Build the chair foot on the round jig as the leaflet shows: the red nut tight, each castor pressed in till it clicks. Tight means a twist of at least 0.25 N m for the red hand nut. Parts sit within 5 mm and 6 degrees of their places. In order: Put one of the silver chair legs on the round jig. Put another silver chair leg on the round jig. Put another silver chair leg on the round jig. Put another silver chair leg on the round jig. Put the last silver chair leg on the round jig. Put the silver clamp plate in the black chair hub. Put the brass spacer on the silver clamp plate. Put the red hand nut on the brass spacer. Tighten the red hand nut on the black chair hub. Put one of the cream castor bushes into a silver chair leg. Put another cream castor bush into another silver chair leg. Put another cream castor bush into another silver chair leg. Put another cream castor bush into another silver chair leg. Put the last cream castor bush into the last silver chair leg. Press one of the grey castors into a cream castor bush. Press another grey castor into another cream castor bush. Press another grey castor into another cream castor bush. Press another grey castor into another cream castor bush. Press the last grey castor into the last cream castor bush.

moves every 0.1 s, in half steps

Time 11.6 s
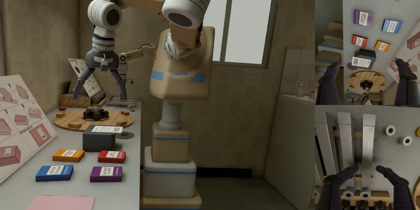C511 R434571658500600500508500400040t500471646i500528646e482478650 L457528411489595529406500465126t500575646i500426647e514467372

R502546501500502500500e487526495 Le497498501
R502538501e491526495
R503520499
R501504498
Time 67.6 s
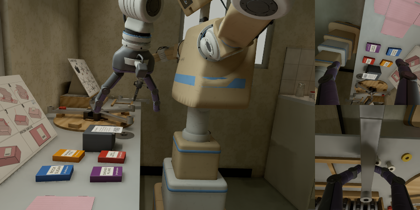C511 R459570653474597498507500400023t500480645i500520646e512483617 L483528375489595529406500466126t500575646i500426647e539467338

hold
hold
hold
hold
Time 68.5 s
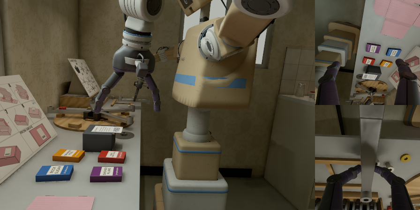C511 R459571653475597498507500400023t500480645i500520646e513483616 L483528375489595529406500466126t500575646i500426647e540467336

R493430473500488500500
R482414443500482500500
R470418416500476500500
R460428396500472500500
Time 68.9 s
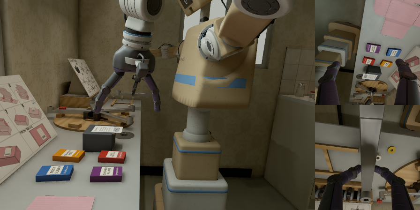C511 R455556643475597495519500402023t500480645i500520646e517478617 L483528375489595529406500466126t500575646i500426647e540467336

R458440388498470499500
R457454386498470499500
R455460382498470499500
R454468379498470499500
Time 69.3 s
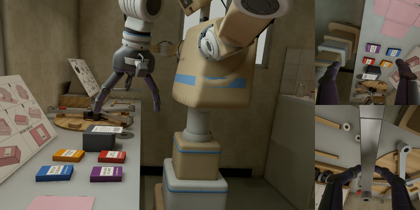C511 R446547619477597490539500408023t500480645i500520646e514475616 L483528375489595529406500466126t500575646i500426647e540467336

R453474376498468499500e449472476
R455480377498468499500e444470470
R454480375499468502500e439468462
R455486377497470501500
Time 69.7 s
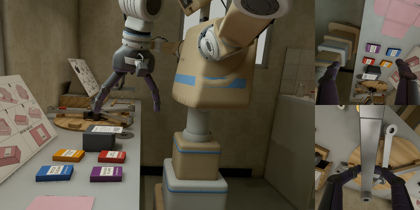C511 R436543594480597485559499419023t500480645i500520646e502469610 L483528375489595529406500466126t500575646i500426647e540467336

R453490376498470499500
R454494379498470499500
R454498379499470502500
R454502379499470502500
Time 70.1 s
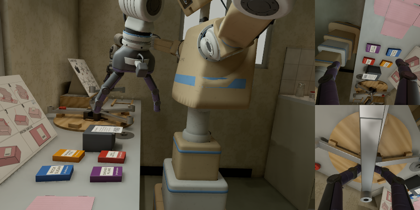C511 R425543567485597481575499434023t500480645i500520646e487466597 L483528375489595529406500466126t500575646i500426647e540467336

R455506382500470500500
R455510382498470499500
R455514382497470501500
R455522382499470502500
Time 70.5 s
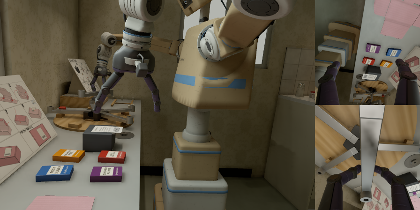C511 R415546542490597477588498452023t500480645i500520646e473467577 L483528375489595529406500466126t500575646i500426647e540467336

R458530388501472503500
R460544394500474500500e462538345
R465554408500476500500
R473554434501480503500
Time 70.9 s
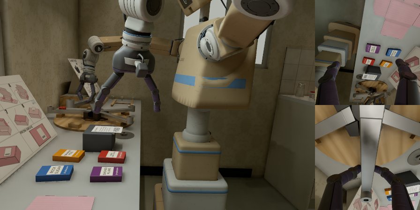C511 R407556519496597476595496471023t500480645i500520646e465475546 L483528375489595529406500466126t500575646i500426647e540467336

R486550464500486504500
R496530491
R501510503
hold
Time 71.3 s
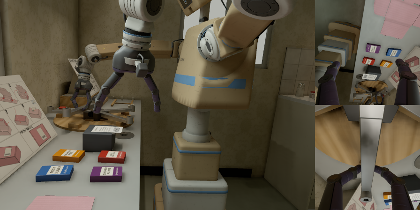C511 R404563514496597475597498477023t500480645i500520646e466484537 L483528375489595529406500466126t500575646i500426647e540467336

hold
hold
hold
R506496506i500454470
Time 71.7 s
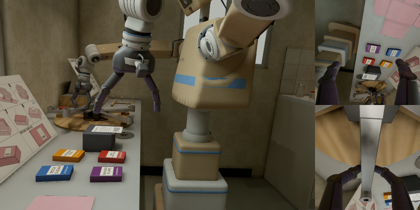C511 R404563514496597476597498477023t500480645i500520646e466484537 L483528375489595529406500466126t500575646i500426647e540467336

R509496508
hold
R507496504
hold
hold
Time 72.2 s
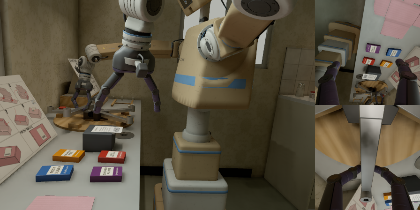C511 R404563514496597476597498476023t500480645i500520646e466483538 L483528375489595529406500466126t500575646i500426647e540467336

R507506504
R507516504
R507516504
R506508501
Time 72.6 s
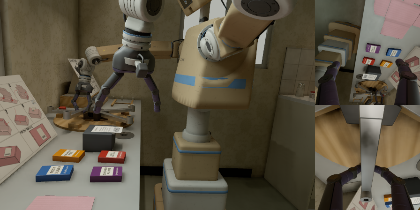C511 R405566515496597476597498476023t500480645i500520646e466485537 L483528375489595529406500466126t500575646i500426647e540467336

R505504503
R502502504
R504504505
R507506504
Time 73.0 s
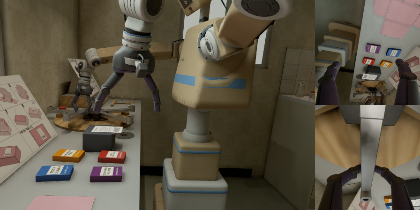C511 R404568515496597476597498476023t500480645i500520646e466487537 L483528375489595529406500466126t500575646i500426647e540467336

R508504507
hold
hold
R506494501
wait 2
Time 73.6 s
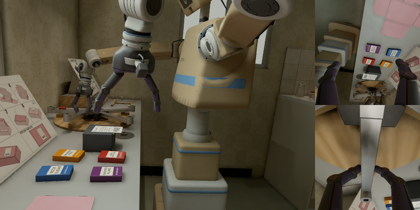C511 R405569515496597476597498476023t500480645i500520646e466488537 L483528375489595529406500466126t500575646i500426647e540467336

R506494501
R507494500
hold
hold
hold
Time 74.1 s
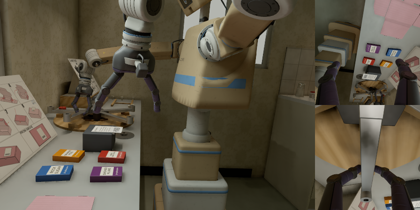C511 R405569515496597476597498476023t500480645i500520646e466487537 L483528375489595529406500466126t500575646i500426647e540467336

R506508506
R506520506
R505526503
R503522502t500524490i500463480
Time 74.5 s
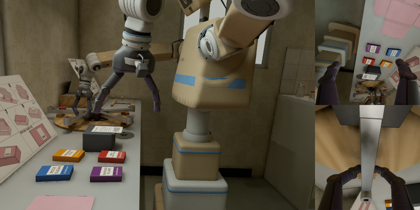C511 R405574515496597476597498476023t500480645i500520646e467491536 L483528375489595529406500466126t500575646i500426647e540467336

R505514503t500508497i500486495
Rt500499500i500501500
Rt500497500i500503500
Rt500496500i500504500
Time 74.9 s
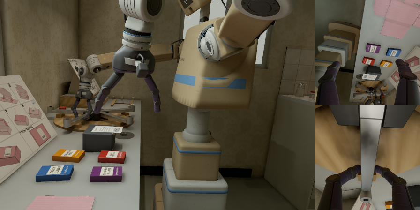C511 R405575515496597476597498476029t500477645i500523646e467493536 L483528375489595529406500466126t500575646i500426647e540467336

hold
Rt500499500
Rt500499500i500502500
R506496501t500498501
Ri500502501
Rt500498501
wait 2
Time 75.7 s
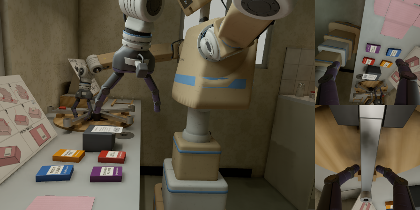C511 R405575515496597476597498476038t500473646i500527647e467493536 L483528375489595529406500466126t500575646i500426647e540467336

R505466503
R505440503
R508448502
hold
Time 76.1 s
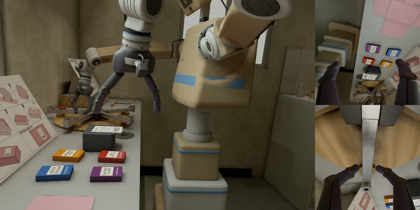C511 R405567515496597476597498476038t500473646i500527647e466486538 L483528375489595529406500466126t500575646i500426647e540467336

hold
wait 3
Rt500497501i500502501
Rt500486504i500513503
Rt500472504i500530503
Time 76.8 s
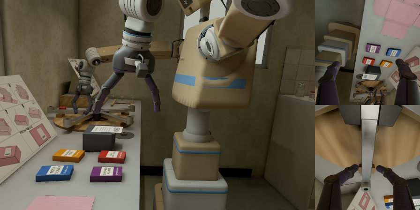C511 R405567515496597476597498476046t500468648i500531648e466486538 L483528375489595529406500466126t500575646i500426647e540467336

Rt500461499i500540499
Ri500534497
Rt500481496i500520496
Rt500491498
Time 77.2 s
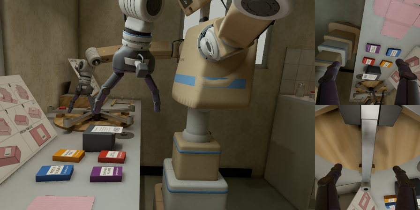C511 R405567515496597476597498476126t500429647i500572648e466486538 L483528375489595529406500466126t500575646i500426647e540467336

hold
Rt500499499
R518488497501508498500t500513500i500488500e500492500
R545474486503520495500i500488500e497472526
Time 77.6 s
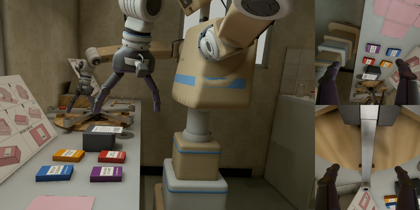C511 R406567514496597476597498474126t500428646i500571647e466485538 L483528375489595529406500466126t500575646i500426647e540467336

R577466475506532490500t500511499i500489499e493466565
R598468466510538487500t500507499i500490499e496472576
R608476461511544488500t500506500i500489500e504482558
R619490453511550488500t500505500i500488500e501480526
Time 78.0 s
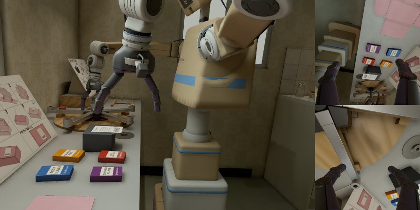C511 R423561507496598483586494449097t500442646i500555647e465479553 L483528375489595529406500466126t500575646i500426647e540467336

R626502450511554488500t500506500i500488498e502472497
R631514448511556488500t500507500i500488494e499478469
R630526450513556489500t500508500i500487488e498490448 Le497494501
R622542452512554491500t500508499i500487486e498508435
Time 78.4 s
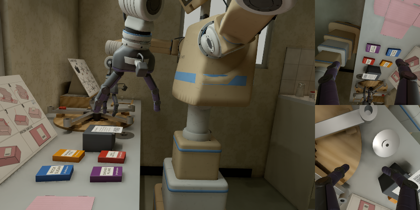C511 R448564496497600492559496420072t500450646i500539641e465474549 L483528375489595529406500466126t500575646i500426647e540466336

R607556462512550491500t500508496i500496493e499530430
R573556473508538493500t500508492i500497495
R542556487505524496500t500509490
R518534497501512498500t500511490i500500499
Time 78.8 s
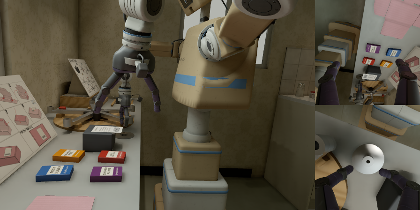C511 R464576490500600500534500406053t500462638i500531631e466482538 L483528375489595529406500466126t500575646i500426647e540467336

Rt500512497i500491497
Rt500498502i500499500
Rt500498498
R502498501t500499495
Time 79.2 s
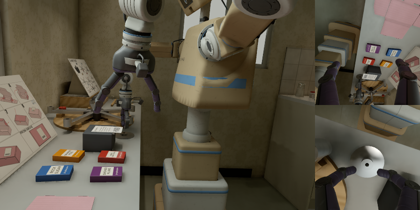C511 R465577490500600500533500406045t500467635i500529630e466483538 L483528375489595529406500466126t500575646i500426647e540467336

Rt500506497i500491497
R503512502t500500499i500501500
R502532504t500500499
R502544504
